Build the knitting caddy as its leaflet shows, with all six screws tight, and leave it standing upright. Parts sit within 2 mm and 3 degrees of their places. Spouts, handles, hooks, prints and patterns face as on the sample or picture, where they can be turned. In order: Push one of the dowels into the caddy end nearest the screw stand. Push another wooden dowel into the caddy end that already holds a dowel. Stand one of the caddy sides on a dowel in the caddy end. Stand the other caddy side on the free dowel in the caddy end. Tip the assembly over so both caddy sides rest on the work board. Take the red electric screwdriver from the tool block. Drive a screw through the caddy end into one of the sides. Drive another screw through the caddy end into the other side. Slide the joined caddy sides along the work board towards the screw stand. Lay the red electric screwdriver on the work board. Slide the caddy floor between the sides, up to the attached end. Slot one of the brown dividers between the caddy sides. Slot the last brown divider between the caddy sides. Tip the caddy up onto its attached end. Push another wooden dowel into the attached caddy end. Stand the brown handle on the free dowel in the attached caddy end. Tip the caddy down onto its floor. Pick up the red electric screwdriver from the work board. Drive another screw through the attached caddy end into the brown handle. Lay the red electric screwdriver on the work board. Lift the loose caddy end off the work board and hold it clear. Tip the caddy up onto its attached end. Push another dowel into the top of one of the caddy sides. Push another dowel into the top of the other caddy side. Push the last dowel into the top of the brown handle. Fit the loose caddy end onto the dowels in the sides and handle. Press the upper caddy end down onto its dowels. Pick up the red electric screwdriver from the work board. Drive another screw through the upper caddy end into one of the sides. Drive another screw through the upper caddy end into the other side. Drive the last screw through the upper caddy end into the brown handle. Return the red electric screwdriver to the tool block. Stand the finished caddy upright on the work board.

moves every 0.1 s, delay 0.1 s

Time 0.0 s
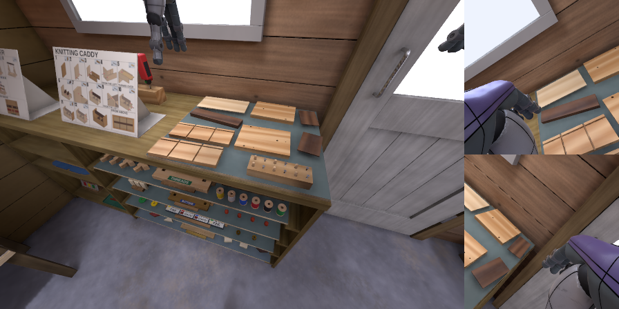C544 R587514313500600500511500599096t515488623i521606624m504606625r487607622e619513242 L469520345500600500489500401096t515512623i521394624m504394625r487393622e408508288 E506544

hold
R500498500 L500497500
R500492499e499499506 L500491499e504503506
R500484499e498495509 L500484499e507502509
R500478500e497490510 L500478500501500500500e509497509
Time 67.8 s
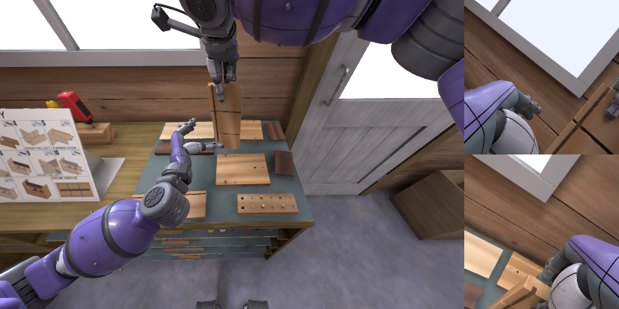C549 R493556351502600492509508599011t513531626i522557625m505557625r490543556e560509301 L479577337564524573570521431096t515512623i521396625m503394625r487393621e403589248 E500549

R501509505499492500500 L482493511497510514500
R501513502499496500500 L480491510496511514500
R500512501 L479488507496511515500
R500508500 L479485504497511515500
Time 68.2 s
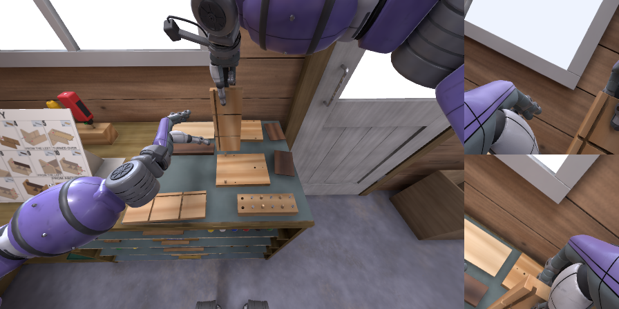C549 R493561353503600491501509600011t513531626i522557625m505557625r490543556e562512301 L471575340568542560552530420096t515512623i521396625m503394625r487393621e390572251 E500549

R500504500 L479483501497511514500
L480482499497511514500
L482482496496510514500
L483481493496510514500
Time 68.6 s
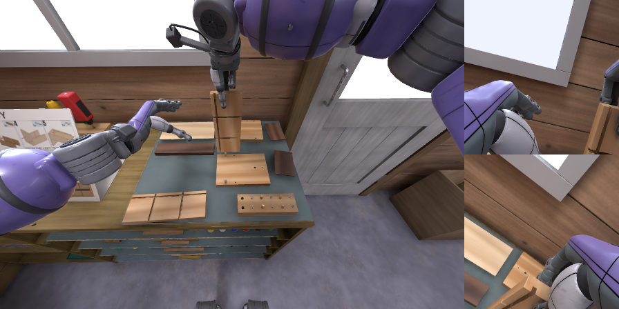C549 R493562353503600491501509600011t513531626i522557625m505557625r490543556e562513301 L463568340566558547532535412096t515512623i521396625m503394625r487393621e380553248 E500549

R500499499 L484481490496511514500
L486482488497511514500
L488483486497511514500
L490485484496511515500
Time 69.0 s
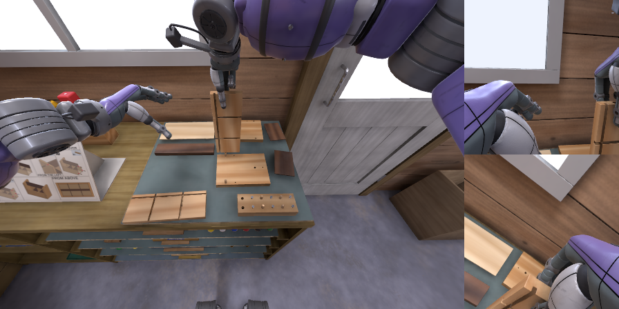C549 R493562352503600491501509600011t513531626i522557625m505557625r490543556e562513301 L456560334559573534510535407096t515512623i521396625m503394625r487393621e376540243 E500549

L491486484496511514500
L492487484497511514500
L492489485497511514500
L492490487496511514500
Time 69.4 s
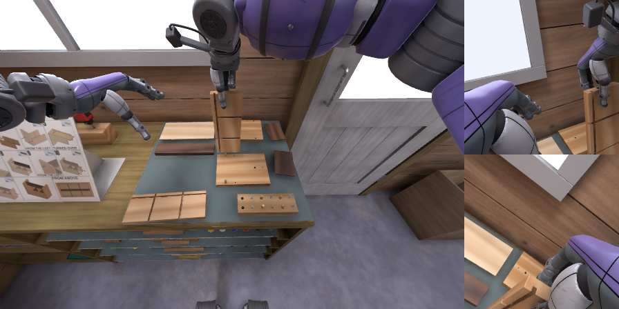C549 R493562353503600491501509600011t513531626i522557625m505557625r490543556e562513301 L452555327546586522488531406096t515512623i521396625m503394625r487393621e375535239 E500549

L492490489496511514500
L491490492496512515500
L489491494497512515500
L488490496497511514500
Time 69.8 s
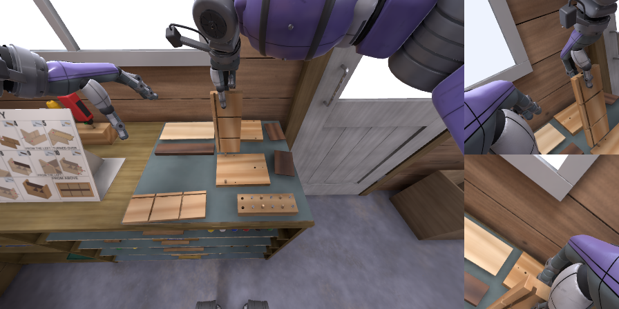C549 R493562353503600491501509600011t513531626i522557625m505557625r490543556e562513301 L447551323529595511467521408096t515512623i521396625m503394625r487393621e376534243 E500549

L488490497497510514500
L489490498496511514500
L489491498496511514500
L490491498497509512500
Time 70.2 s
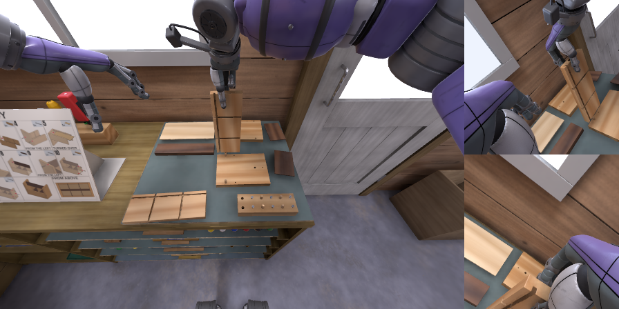C549 R493562352503600491501509600011t513531626i522557625m505557625r490543556e562513301 L442547321510599502449507414096t515512623i521396625m503394625r487393621e378534250 E500549

L492493499498506509500
L495496499499504506500
L498499499500503503500
hold
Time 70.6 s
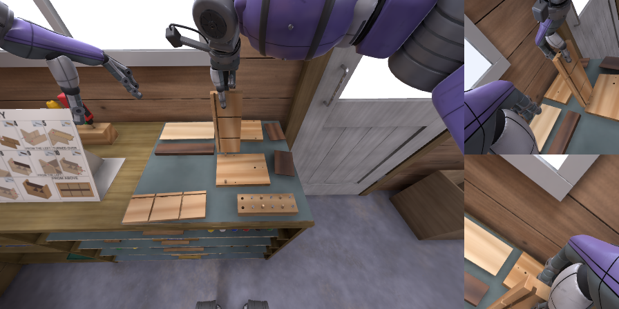C549 R493562352503600491501509600011t513531626i522557625m505557625r490543556e562513301 L439545321500600500443501418096t515512623i521396625m503394625r487393621e379533254 E500549

L500500500
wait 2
R500501498
R499502496
R499502497
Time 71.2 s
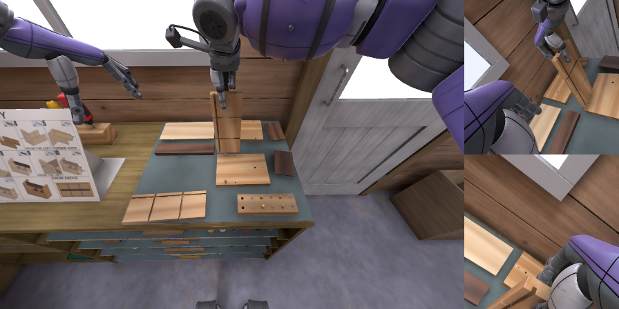C549 R493562352503600491501509600011t513531626i522557625m505557625r490543556e562513301 L439545321500600500443501418096t515512623i521396625m503394625r487393621e379533254 E500549

hold
hold
hold
R500500500
R500501500
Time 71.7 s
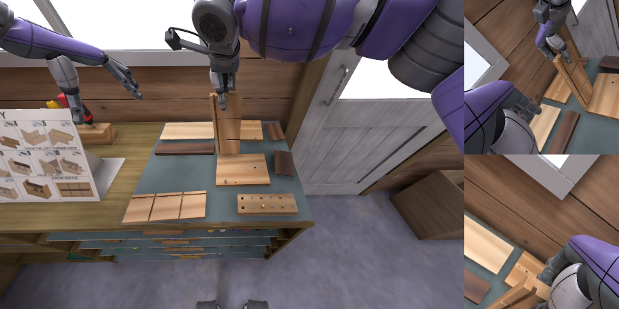C549 R493563351503600491501509600011t513531626i522557625m505557625r490543556e562513301 L439545321500600500443501418096t515512623i521396625m503394625r487393621e379533254 E500549

R500503500
R500504500
R500507500
R500509499
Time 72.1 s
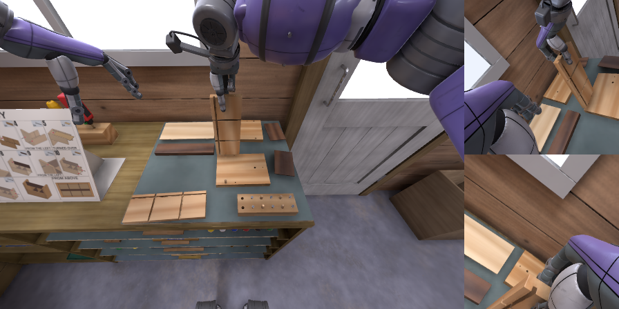C549 R493564352503600491501509600011t513531626i522557625m505557625r490543556e562514302 L439545321500600500443501418096t515512623i521396625m503394625r487393621e379533254 E500549

R500512499
R500513499
R500513499
R500512499
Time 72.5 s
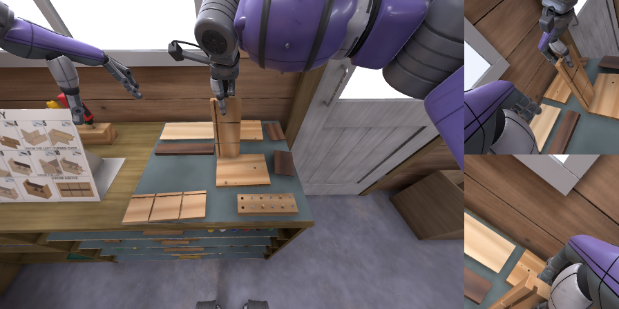C549 R493567352503600492501508600010t512531626i522556625m505557625r490543556e562516302 L439545321500600500443501418096t515512623i521396625m503394625r487393621e379533254 E500549

hold
hold
hold
hold
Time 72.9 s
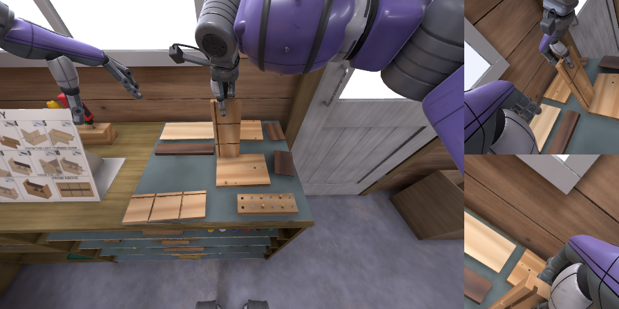C549 R493568352502600492501508600010t512531626i522556625m505557624r490543556e562516302 L439546321500600500443501418096t515512623i521396625m503394625r487393621e379533254 E500549

R500511499
R500514499
R501516499499499500500
R501517498
R500517498
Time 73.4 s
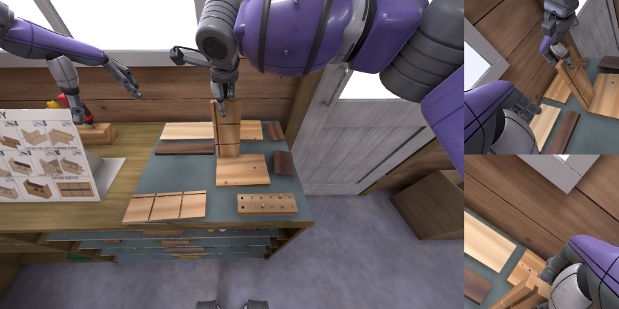C549 R493569352502600492500508600010t512530626i522555625m505556623r490543556e563517303 L439545321500600501443501418096t515512623i521396625m503394625r487393621e379533254 E500549

hold
Rt501521494
Rt501521495i500494498
Rt501516497i500495498m500491497
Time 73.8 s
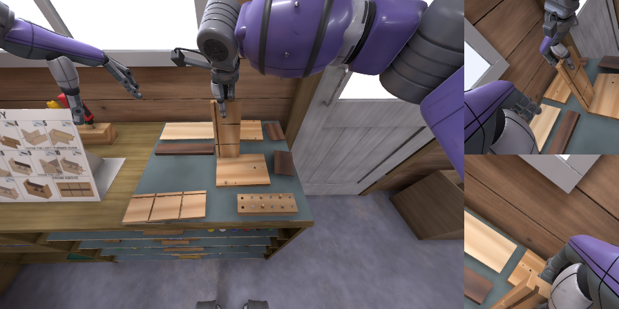C549 R493569352502600492500508600010t511530626i522555625m505555622r490543556e562517303 L439546321500600500443501418096t515512623i521396625m503394625r487393621e379533254 E500549

R500513498t500506499i500499499m500497499
R500510498t500500499i499501500m500501500
R500506499t500500499i499502501m500502501
R500500499t501499500i500503501m500502501
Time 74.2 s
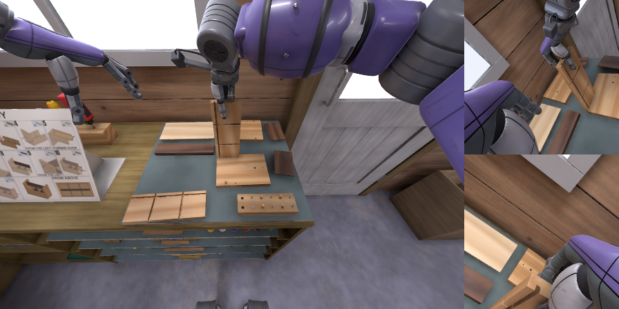C549 R493570352502600491500509600013t511527626i522555624m505555622r490544555e562517302 L439545321500600500443500418096t515512623i521396625m503394625r487393621e379533254 E500549

R500498499t500499500i500503500m500503501e500495499
R500497500t501495499i500506500m500507501r500499502 Le499496498
Rt502493498i501512500m501516501r500498505
Rt503495499m501513502r500499505
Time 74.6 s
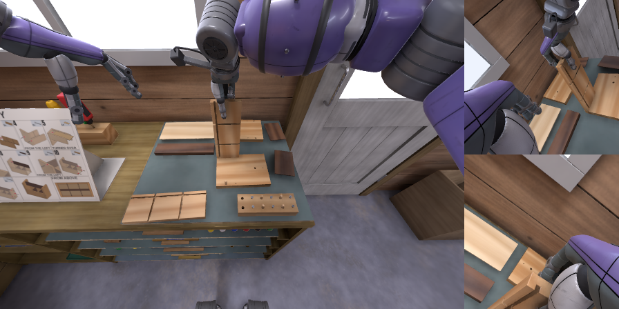C549 R493569352503600491500509600021t512525625i521560625m505561623r490543557e562516302 L439545320500600500443501418096t515512623i521396625m503394625r487393621e379532253 E500549

Rt502499499i502508500m501507501r500499505
Rt502501500m501500501r500499505
Rt501502500
Rr500499504
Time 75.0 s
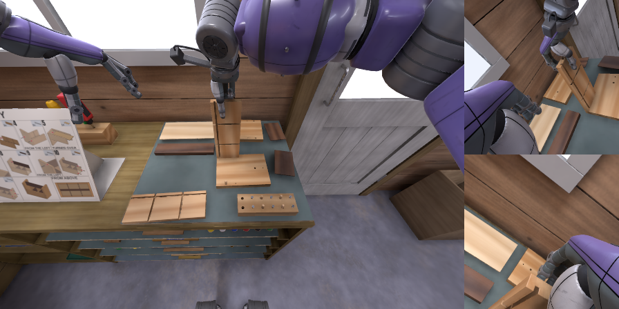C549 R493568352503600491500509600033t514522624i523570625m506571625r490541563e562516302 L439545320500600500443501418096t515512623i521396625m503394625r487393621e379532253 E500549

hold
Rr500500503
Rr500500504
hold
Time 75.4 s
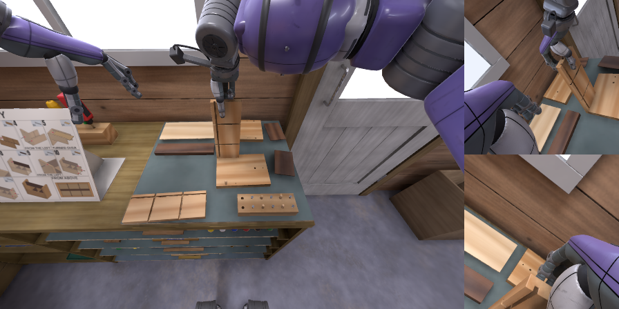C549 R493568352503600491500509600032t515523624i524570625m506570625r490540565e562515302 L439545320500600500443501418096t515512623i521396625m503394625r487393621e379532254 E500549

R500502500
R500498500
R500492500
R500481500
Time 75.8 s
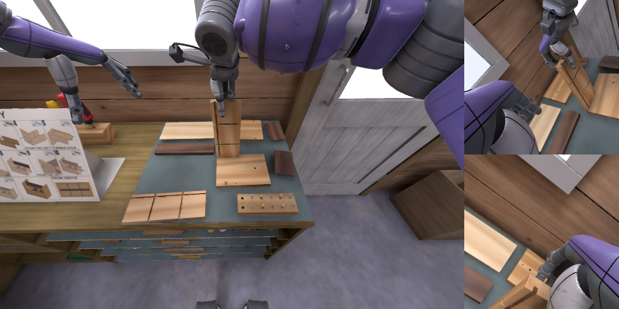C549 R493567352503600491500509600032t515523624i524570625m506570625r490540568e562515302 L439545320500600500443501418096t515512623i521396625m503394625r487393621e379532253 E500549

R501473500r500500499
R500469500r500500498
R500471500
R500477500
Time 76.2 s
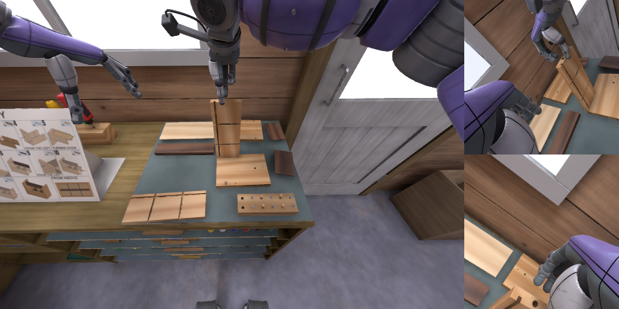C549 R493554352502600491500509600032t515523624i524570625m506570625r490540567e561510301 L439545320500600500443501418096t515512623i521396625m503394625r487393621e379532253 E500549

R500486500
R499493500
hold
R500500500
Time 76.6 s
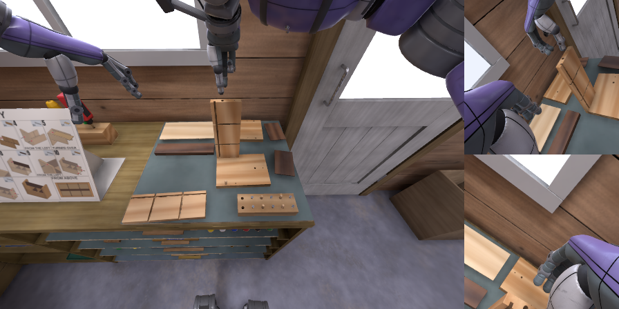C549 R493550352503600491500509600032t515523624i524570625m506570625r490540566e561508300 L439545320500600500443501418096t515512623i521396625m503394625r487393621e379532253 E500549

hold
B499500500
B494505501
B485512502
B475521503
L497499497500500500500 B466527504
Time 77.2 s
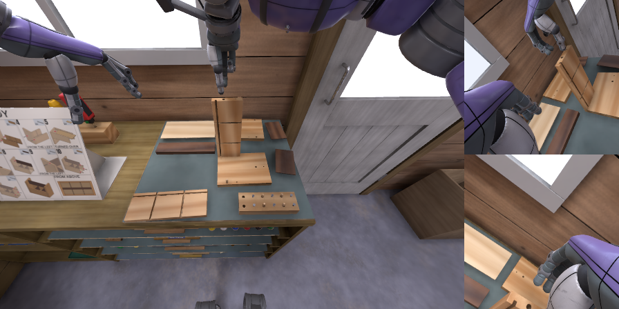C549 R493551352502600491500509600032t515523624i524570625m506570625r490540566e559508298 L439545320500600500443500418096t515512623i521396625m503394625r487393621e377532251 E500549

L497499497 B463530505
B464529505
B470524504
B479517502
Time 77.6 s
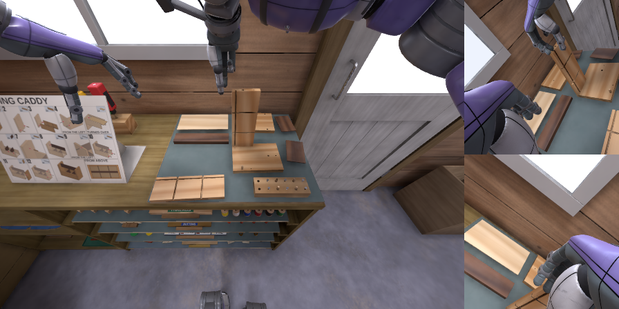C549 R493550352503600491500509600032t515523624i524570625m506570625r490540566e560508299 L439545321500600500442500418096t515512623i521396625m503394625r487393621e379532253 E500549

B490508501
hold
hold
hold
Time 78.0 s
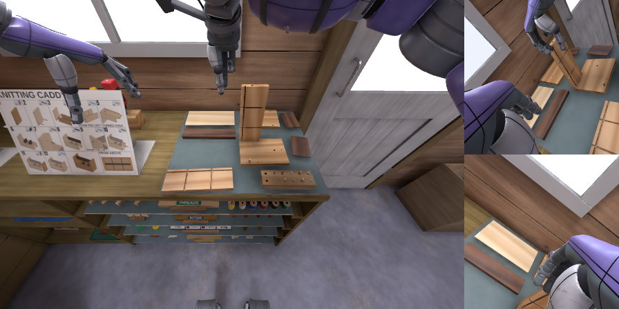C549 R493550352503600491500509600032t515523624i524570625m506570625r490540566e561508300 L439545320500600500442500418096t515512623i521396625m503394625r487393621e379532254 E500549

hold
hold
hold
hold
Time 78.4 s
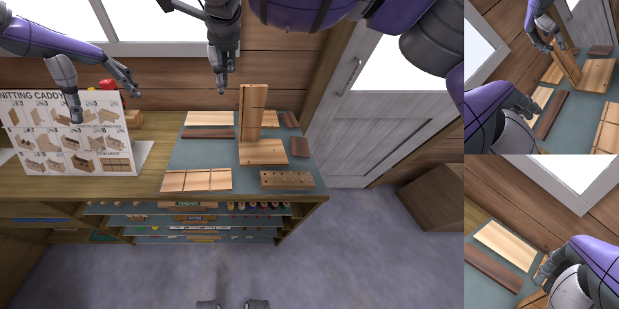C549 R493550352503600491500509600032t515523624i524570625m506570625r490540566e561508300 L439545320500600500443500418096t515512623i521396625m503394625r487393621e379532254 E500549

hold
Li501498499m501499500r500503501
Li502498499r500523499
Lm502499500r502557481
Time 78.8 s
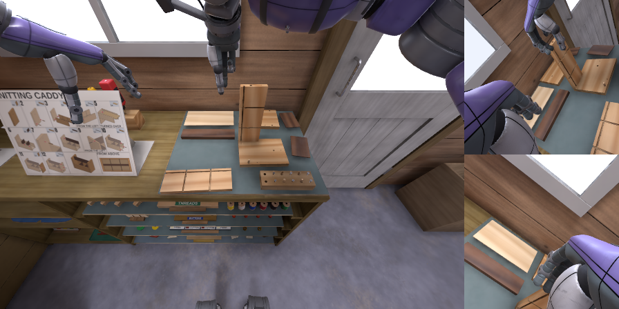C549 R493550352503600491500509600032t515523624i524570625m506570625r490540566e561508300 L439545320500600500443500418096t515512623i521397625m504394625r487395622e379532254 E500549

Li502497499m502500500r503561456
Lr502540450
hold
hold
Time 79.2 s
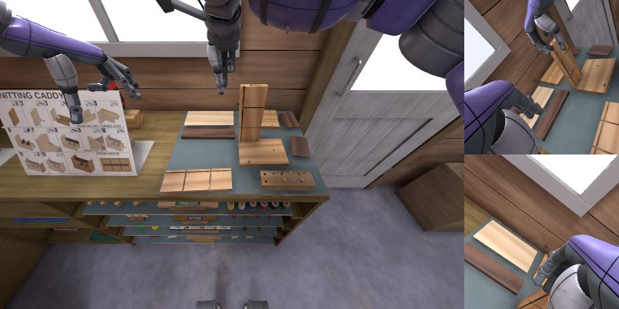C549 R493550352503600491500509600032t515523624i524570625m506570625r490540566e561508300 L439545320500600500443500418096t515512623i523397625m506394625r490460576e379532254 E500549

Lr500500494
Ri500501501 Lr500499496
Rt500495501i500507502m500504501r500499502
Rt500483502i499519503m500514502r499499518
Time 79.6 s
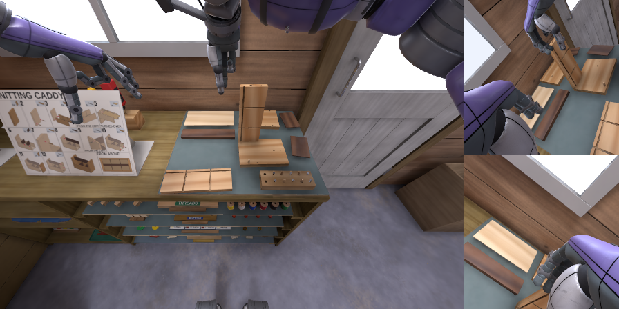C549 R493550352503600491500509600032t515523624i524571625m506570625r490540566e561508300 L439545320500600500443500418096t515512623i523397625m506394625r490460567e379532254 E500549

Rt500472500i498525500m499523502r498515543
Rt501471498i497524498m498526501r498547553
Rt501480496i498518496m498523498r498560537
Rr499548513
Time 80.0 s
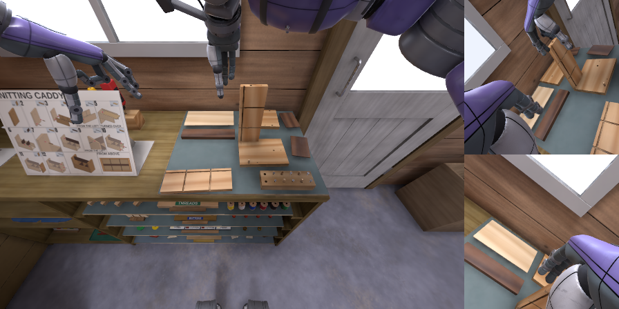C549 R493550352503600491500509600089t515494625i521599626m505596628r488566618e561508300 L439545320500600500443500418096t515512623i523397625m506394625r490460567e379532254 E500549

Rt500497499m499507498
Rr500513498
R499502499t500502501i500501500m500498500r500505499
R497508496m500498500r500503499
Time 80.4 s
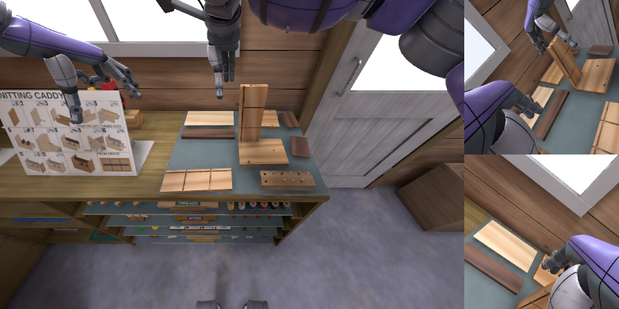C549 R493550352503600491500509600096t515488623i521603625m504606625r487604622e561508300 L439545320500600500443500418096t515512623i523396625m506394625r490460567e379532254 E500549

R493516492501499500500
R488527487
R483537482502499501500
R481543479502499501500e494516505
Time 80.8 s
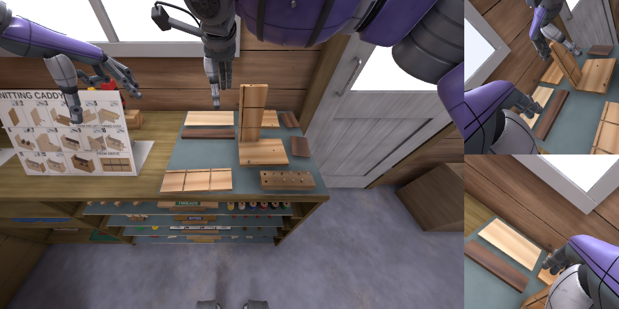C549 R489559347502600492499508600096t515490624i521604625m504604625r487604621e560513302 L439545320500600500443500418096t515512623i523396625m506394625r490460567e379532254 E500549

R481544478502499501500e491517505
R480546477502498501500e488518505
R480546477502498501500
R480545477502499500500
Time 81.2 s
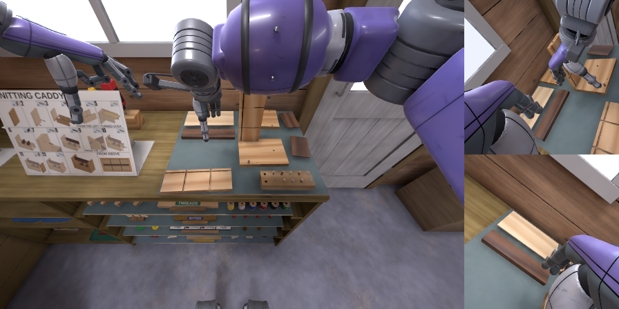C549 R481579338501600496497504600096t515490624i521604625m504604625r487604621e555521304 L439545321500600500443500418096t515512623i523396625m506394625r490460567e379532254 E500549

R480545477502499500500
R480546478502499501500
R482546480502498501500e480526501
R486545484e482525499
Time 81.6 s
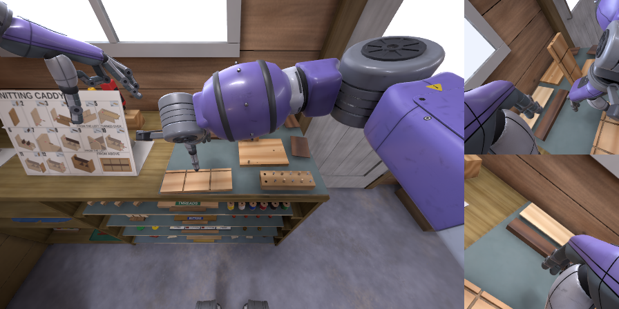C549 R472598329501600499495501600096t515490624i521604625m504604625r487604621e546532305 L439545320500600500443500418096t515512623i523396625m506394625r490460567e379532254 E500549

R490541488e486524498
R495530494e492519498
R499521498e496513499
R500508500e499504500
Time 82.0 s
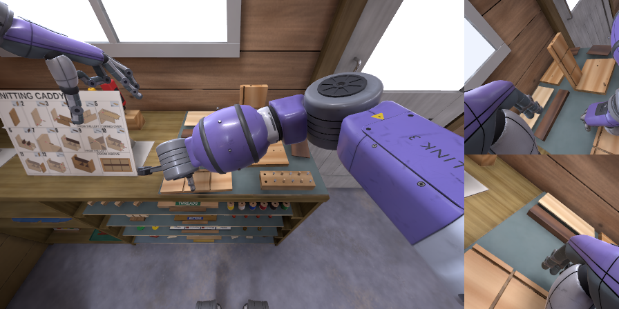C549 R469614324500600499494501600096t515490624i521604625m504604625r487604621e542541304 L439545321500600500443500418096t515512623i523396625m506394625r490460567e379532254 E500549

R500502500
hold
hold
hold
R500504500
